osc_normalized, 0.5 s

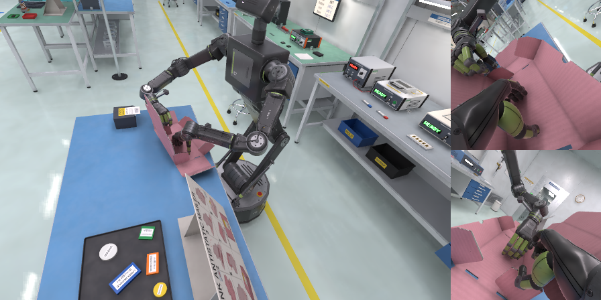R 470 -81 87, -6 49 -87, -10 86 50, 24, tips 18 20 106, 16 75 108, 6 43 74, -10 40 66, -22 39 60. L 437 33 16, 2 0 -100, -2 100 0, 68, tips 17 -5 124, 21 -90 125, 4 -85 124, -12 -88 122, -27 -89 109. Base. Camera 809 883 855, -44 -59 -67, -84 54 8

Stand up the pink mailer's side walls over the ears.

[0.010, 0.000, -0.006, 0.000, 0.000, 0.000, 0.43, 0.012, -0.007, -0.003, 0.000, 0.000, 0.000, 0.000, 0.000, 0.000, 0.000, 0.000, 0.000, 0.000, 0.000, 0.000, 0.003, 0.007, 0.434, -0.013, 0.003, 0.001, -0.76, -0.005, 0.086, 0.003, -0.001, -0.069, 0.006, -0.003, -0.070, 0.002, 0.000, -0.058, 0.001, 0.000, -0.047, -0.013, 0.000, 0.000, 0.000]
